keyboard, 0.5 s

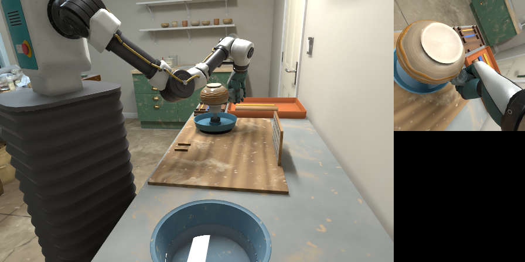R 164 276 1058, 17 97 -17, -27 22 94, 0, tips 15 47 121, 23 58 125, 4 57 125, -12 53 121, -27 55 109. Base. Camera 412, -2 36 93, 100 5 0

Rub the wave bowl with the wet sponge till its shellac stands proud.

> a34 r33 w67 i3 q18 l6
